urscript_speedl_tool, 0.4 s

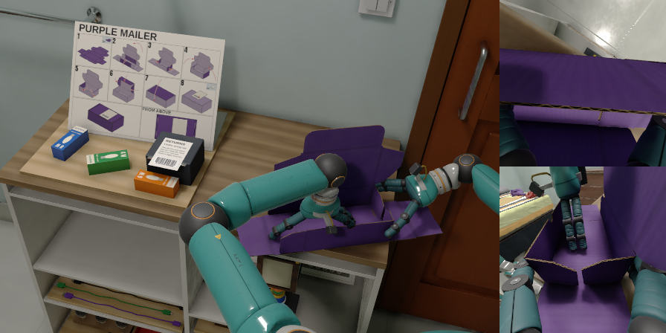R 342 952 983, -89 40 -21, -23 1 97, 126, tips 0 -79 144, 12 74 147, -12 66 146. L 189 995 941, -3 99 17, -98 1 -22, 126, tips 0 100 127, 12 -101 129, -12 -101 129. Base. Camera 995, 2 64 76, 100 -4 0

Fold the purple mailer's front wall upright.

speedl(in_tool([0.002, 0.000, -0.001, 0.00, 0.00, 0.00]), a=5) # right
rq_move(19) # right
set_thumb([0.000, 0.000, 0.000]) # right
set_index([0.000, 0.000, 0.000]) # right
set_middle([0.000, 0.000, 0.000]) # right
speedl(in_tool([0.020, 0.063, -0.158, 0.11, 0.14, -0.25]), a=5) # left
rq_move(0) # left
set_thumb([0.000, -0.019, 0.015]) # left
set_index([0.000, 0.024, 0.018]) # left
set_middle([0.000, 0.028, 0.017]) # left
set_base([0.000, 0.000, 0.000])
